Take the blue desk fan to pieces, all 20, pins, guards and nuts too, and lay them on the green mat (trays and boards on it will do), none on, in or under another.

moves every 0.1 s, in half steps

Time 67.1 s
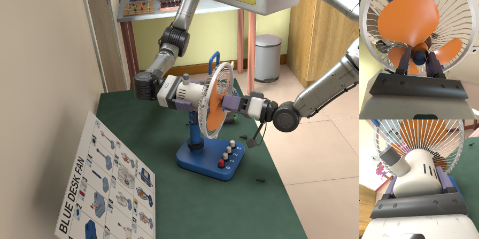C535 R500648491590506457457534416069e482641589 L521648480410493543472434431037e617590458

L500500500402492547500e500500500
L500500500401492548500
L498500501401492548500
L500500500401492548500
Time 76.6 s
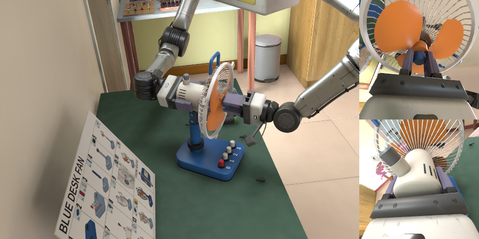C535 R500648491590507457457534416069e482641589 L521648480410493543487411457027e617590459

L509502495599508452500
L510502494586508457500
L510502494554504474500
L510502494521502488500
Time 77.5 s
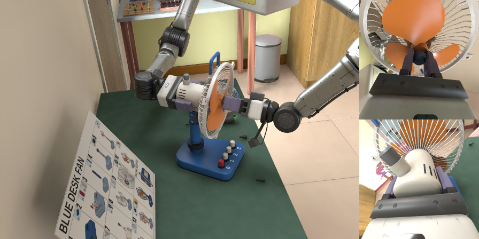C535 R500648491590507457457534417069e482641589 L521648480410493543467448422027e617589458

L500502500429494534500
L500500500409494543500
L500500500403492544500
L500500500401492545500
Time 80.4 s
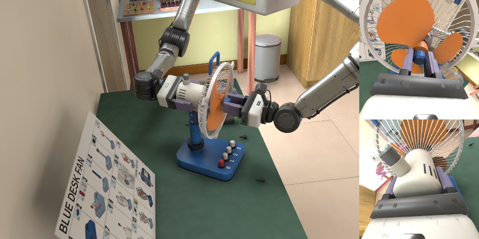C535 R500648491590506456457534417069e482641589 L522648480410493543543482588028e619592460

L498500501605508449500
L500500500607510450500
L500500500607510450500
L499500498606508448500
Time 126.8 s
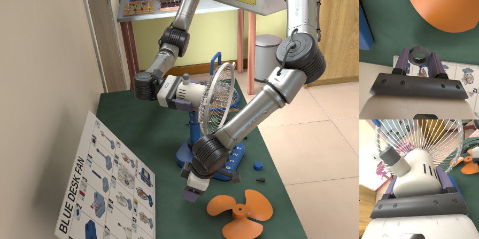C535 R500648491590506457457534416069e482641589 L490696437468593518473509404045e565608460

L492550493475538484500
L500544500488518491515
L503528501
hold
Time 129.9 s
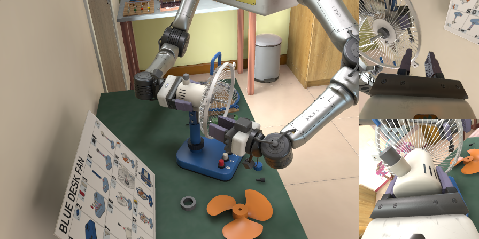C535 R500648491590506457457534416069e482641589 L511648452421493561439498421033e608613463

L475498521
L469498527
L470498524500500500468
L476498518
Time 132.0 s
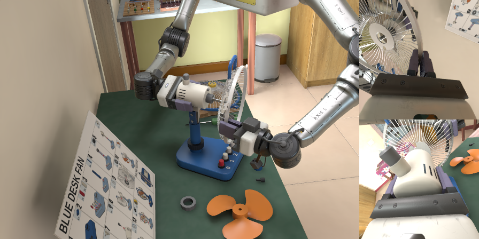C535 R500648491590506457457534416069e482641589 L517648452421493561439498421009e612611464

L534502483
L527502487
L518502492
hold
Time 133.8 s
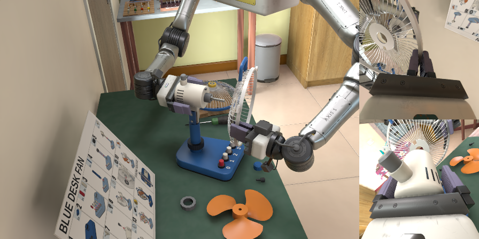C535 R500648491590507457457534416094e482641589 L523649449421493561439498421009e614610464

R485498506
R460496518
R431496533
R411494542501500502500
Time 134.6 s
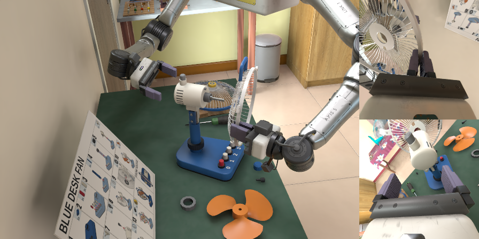C535 R477642507585535461450536421094e465637600 L523649449421493561439498421009e614609464

R457452571532496551500
R456452580530496552500
R459452581527494551500
R465454575525494548500
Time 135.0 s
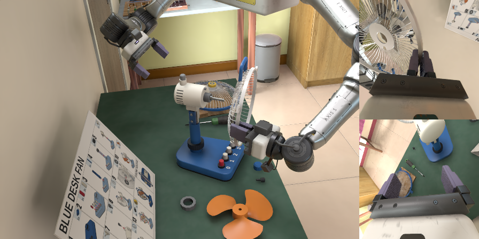C535 R469632523566570474439531427094e449627611 L523649449421493561439498421009e614610464

R474462559520496539500
R483474539515496530500 L502498499
R491486521509498520500 L509500508
L526504525
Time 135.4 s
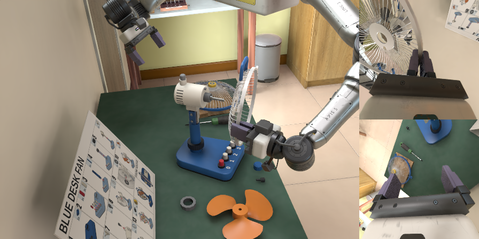C535 R465627530551584483434525429094e443619614 L524649450421493561439498421009e615609464

R501500502 L534510552
L532512581
L522514598
L513514603e528476505
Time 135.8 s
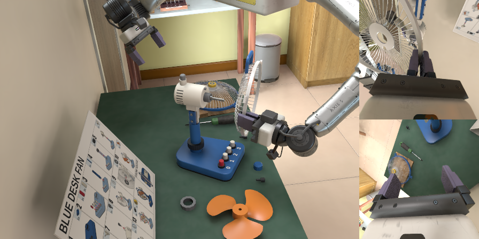C535 R466627530551584483434525429094e442619614 L530651464421493561439498420009e624604466

L506514603
L499514602
L490516603
L481518603501502497500
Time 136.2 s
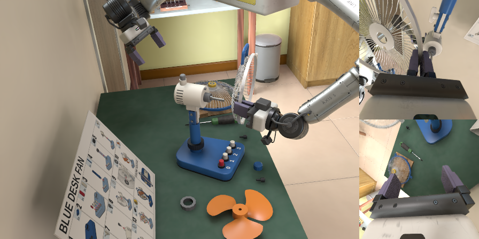C535 R466627530552584483435525429094e443619614 L530655486421493561439498421009e627604467

L483514579
L491506540
L500502507502500499500
hold
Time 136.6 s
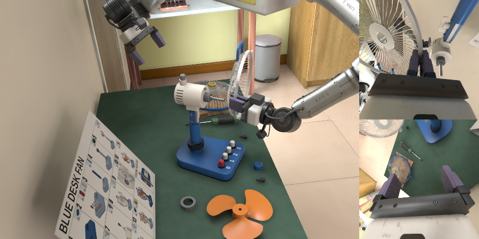C535 R466627530551584483435525429094e443619614 L528657496421494561439499421009e627607468

hold
hold
L486508540511502480500
L470518580522504458500
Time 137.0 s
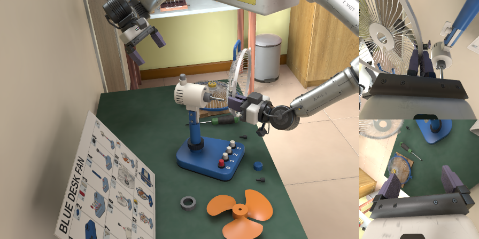C535 R466627530552584483435525429094e442619614 L526658501421499562439509422009e626607468

L458522600526502446500
L455522595525498444500
L451522588524494442500
L448524585523488440500
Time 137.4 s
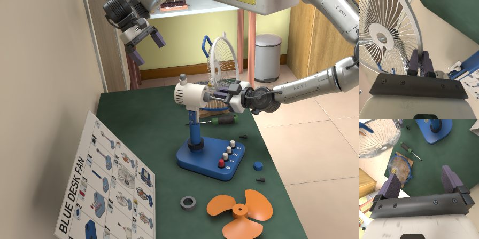C535 R466627530552584483435525429094e443619614 L516663521423520561452546425009e619612467

L442522584523482440500
L439522583523478440500
L437522580521472440500
L437522575518466439500
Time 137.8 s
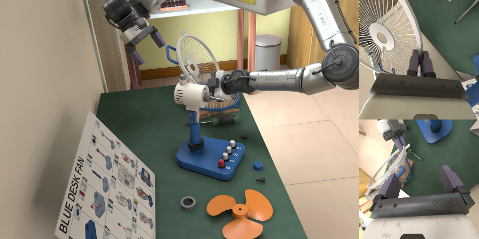C535 R466627530551584483435525429094e443619614 L503668538427545551492570429009e600619465

L439522574519462441500
L440522572517458442500
L441520566515452445500
L445516561511448447500e402574575
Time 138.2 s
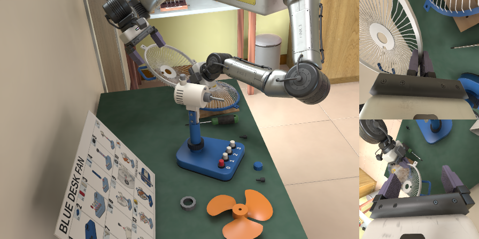C535 R466627530551584483435525429094e443619614 L491672552436569535544570443009e578634474

L450516557509446451500e402564582
L452516553505444453500e406556589
L457514550505442456500e415552597
L464514546502442460500e422542600
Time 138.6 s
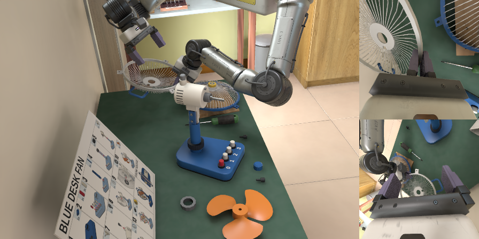C535 R466627530551584483435525429094e443619614 L482675562451585518579552468009e558646493

L469512543499440462500e426532600
L469512543495442464500
L463514556497458474500
L459522570499478487500
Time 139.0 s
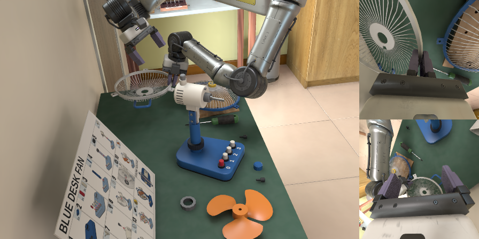C535 R466627530551584483435525429094e443619614 L474679574472596500596528504009e544652515

L465538571498492497500e463504572
L475556561e479504556
L486574536e501508534
L495584512e514512517
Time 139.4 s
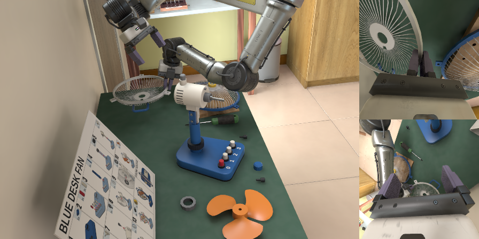C535 R466627530551584483435525429094e443619614 L469689585473596499596527506009e539653528

L502574499e517512506
L502552496501500502515e513508502
L501526497
hold
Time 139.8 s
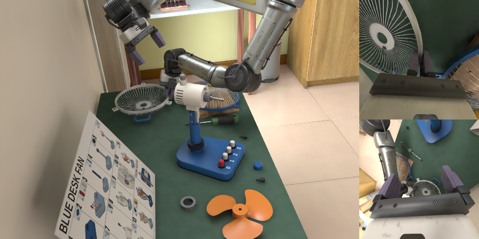C535 R466627530551584483435525429094e443619614 L469701585473596499596527507009e541655529

hold
hold
hold
hold
hold
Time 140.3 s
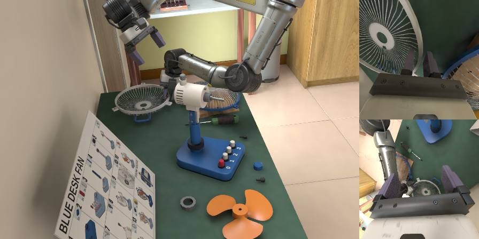C535 R466627530551584483435525429094e443619614 L469701584473596499596527506024e541655529

L506468499499510503540
R504502502500498500460 L513434495500524507540
R528514512499494503500 L532414479497552515540e508480417
R554530522497484506500 L555414466493580525540e517468382
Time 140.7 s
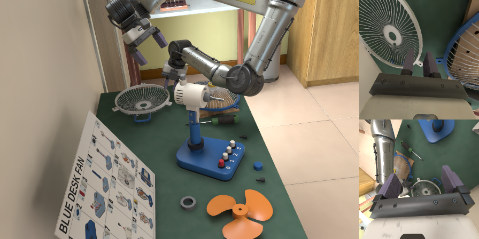C535 R469629532551585484436524427094e443620615 L474687582465594506592535481026e542653520

R569546527488454516500 L577422461488594532540e529458366
R568556530482422524500 L591434466482594538540e541452370
R566564538479404528500e498494497 L603458475477592543540e552454385
R568570546478400526500e491486501 L613480484473590545532e562458402
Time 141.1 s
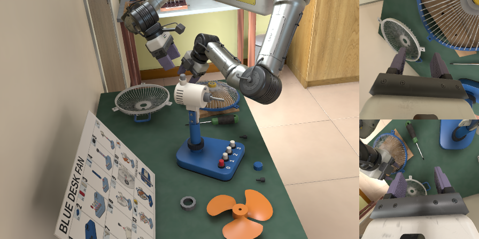C535 R483641539540592498483505402060e444623615 L493675576449583522547548426062e550644494

R571572559480400521500e495498507 L620500491470584547500e570468421
R573568567480400518500 L623512494468576548500e577474437
R574560577479400516500 L622520492464570550500e581478449
R574552584481402515500 L620522491463568551500e584478457
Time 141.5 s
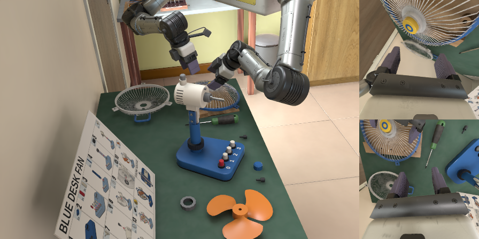C535 R499655553524597507553493415054e444624618 L518678574437569535485533407080e565638480

R569542592483406514500 L608522491459566553500e579480464
R566532596486408515500 L594520492461560552500e579484473
R562526600486406515500 L561518497468546541500e566492487
R559524598487404517500 L529516502479528528500
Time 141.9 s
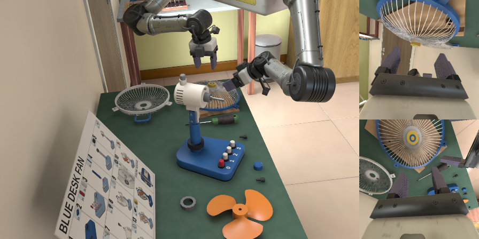C535 R513662574508599507595495469054e445626620 L535682573431557544445498417080e581635475

R545524587489404520500 L506510503490514515500
R530526568489410520500
R516526539493430516500
R505526518495454512500
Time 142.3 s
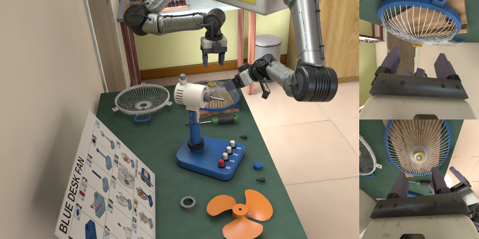C535 R519667586492600500596508526054e446625616 L536683573430555546441493419080e583635475

R500516504498476508500
hold
hold
hold
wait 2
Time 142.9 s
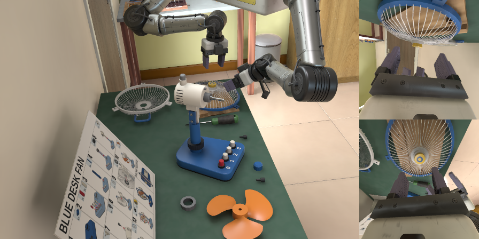C535 R519669586490599498594510532054e446625614 L535683573430555546442493419080e583635475

hold
R500512500e499498498 L488508507
R498526501 L477518516
R496536500 L467526523501500502500
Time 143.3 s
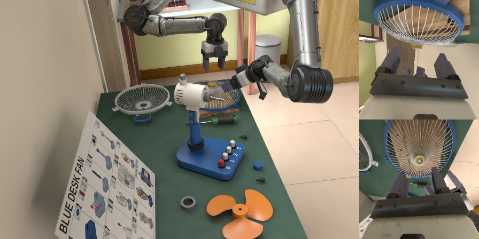C535 R518672586490599498594510532054e446625614 L532685575430555546442493419080e580636476

R497538502500502500500 L464528525
R498538501 L466528524
R498532501 L470524520e464516521
R497524499 L477520513e474510515
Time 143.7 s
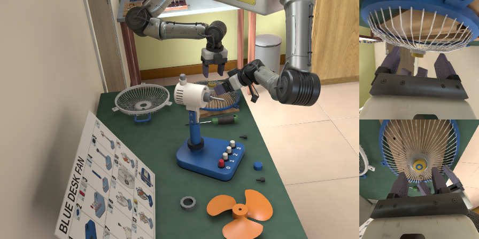C535 R518680586490599499595510531054e447627617 L526690580430555546442493419080e574641482

R500516500 L485516506498502501500
R502510499 L497512502
L500512500499500498500
L499512498
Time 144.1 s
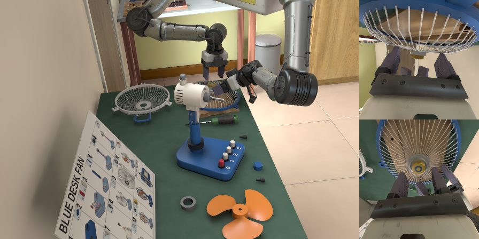C535 R518682586490599499595510531054e448628618 L525691580430554547441493420080e572642483

R498498501
hold
hold
R496520500501500502500
R492540502501500502460 L499514498
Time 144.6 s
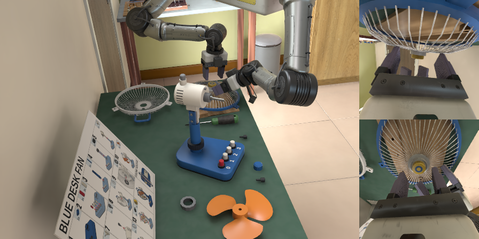C535 R518683586489599499595511531054e448628618 L525691580430554547441493420080e572642483

R492544502500500500460
R495534503500500500460 L499516498
R498518501
R500506500500500500460
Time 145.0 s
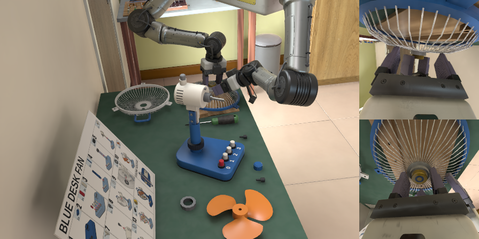C535 R517690586489599499595511531043e448630620 L525691581430554547441493420080e573642483

R500500500500500500460
R498498501500500500465
hold
hold
hold
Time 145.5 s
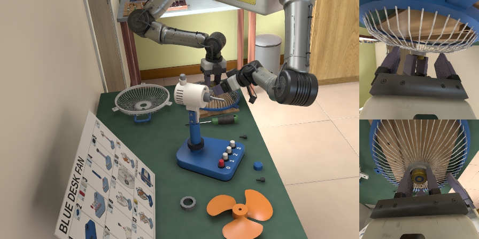C535 R517690586489599499595511531032e448630620 L525691580430554547441493420080e573642483

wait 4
R499488503
R501478502
R503466501e493488488
R498506501e501500502 L498500501500500500500
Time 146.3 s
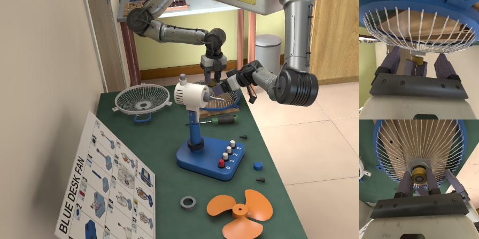C535 R517686586489599499595511531032e448629619 L525691580430554547441493420080e573642483

L500500500
hold
hold
hold
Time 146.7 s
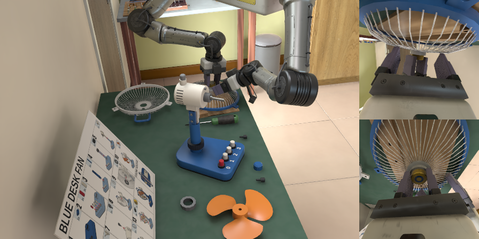C535 R516690587489599499595511531032e448630621 L525691581430554547441493420080e573642483

R500492500
R503482501 L500500500
R503476501
R503476501
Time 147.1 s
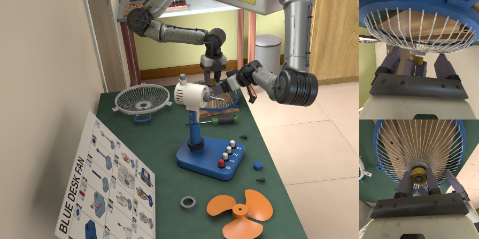C535 R517686587489599499595511531032e448629620 L525691581430554547441493420080e573642483

R502482499
R502486499
hold
hold
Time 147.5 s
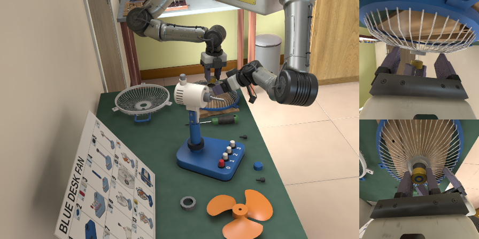C535 R517683587489599499595511531032e448629619 L525691581430554547441493420080e573642483

hold
hold
hold
R502502499
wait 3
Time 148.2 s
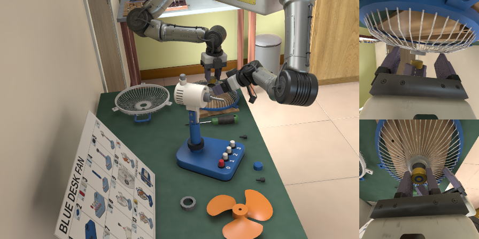C535 R517684587489599499595511531032e448629619 L525691581430554547441493420080e573642483

R490482494503510501500 L509480495
R477468483504522502500 L516462488
R452478461504534502500 L519460485
R429502441504544502500 L515470489
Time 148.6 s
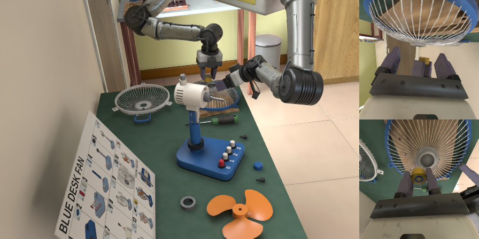C535 R513680583488599503598511518032e446627620 L527685579430554547441493420080e575639480

R419516431501546502500e484482512 L507484496
R421524427498542501500e487486505 L503494501
R426532427496536498500e493494504
R430542427494534497500e499502503
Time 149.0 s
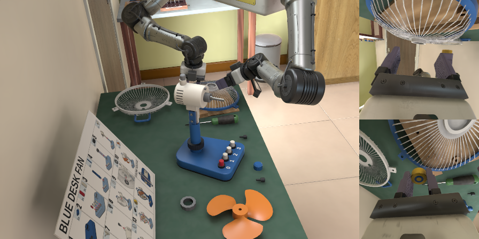C535 R494685566490599506598510484032e443624621 L528683578430554547441493420080e576639479

R435552431493532495500 L500500500
R441560437491530492500
R451566447490528490500
R464566461489524493500
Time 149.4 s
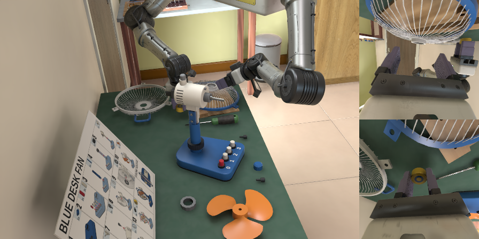C535 R482698554497600502593503462032e446628622 L528683578430554547441493420080e576639479

R482556480493514495500
R494542494496504498515
R500524500
hold
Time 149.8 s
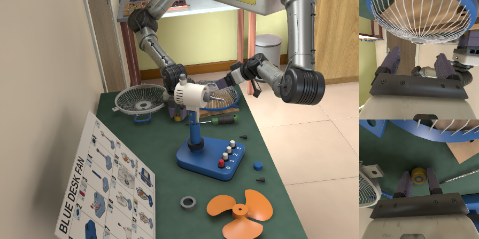C535 R480705552499600500591501459040e449631622 L528683578430554547441493420080e576639479

hold
hold
hold
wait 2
R498474501499502498500
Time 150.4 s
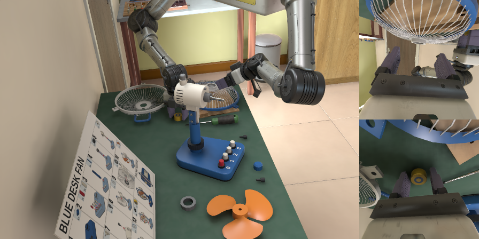C535 R481705552499600499591501459047e449632622 L528683578430554547441493420080e576639479

R491448501500502496500e475472509
R464430502497504490500e463458524
R438428505494504485500e458452540
R424428509490502487500
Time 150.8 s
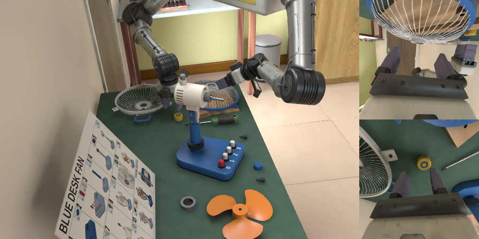C535 R474692553505600497590494457047e442624627 L528683578430554547441493420080e576639479

R425432511489496488500
R433436508485492490500
R438442505483490494500
R454454504485490497500
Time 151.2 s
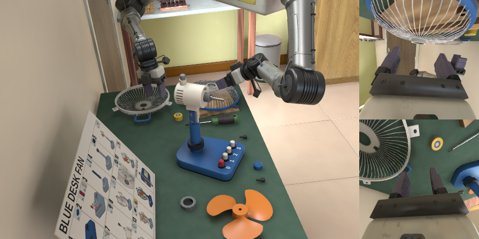C535 R460679555512598487591484462047e436615638 L528683578430554547441493420080e576638479

R466466501487490498500
R484482500492494498500
R495494499
hold
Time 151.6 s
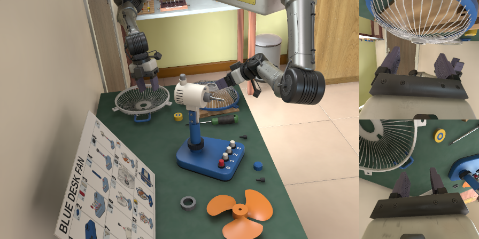C535 R455674555514597481592480467047e434613642 L528683578430554547441493420080e576638479

R500502500
R500500500 L500498500
R498492501e497488499 L500492500e492490498
R500478500e497474499 L500478500e493476500
R500460500e500460500 L497462499e497462499
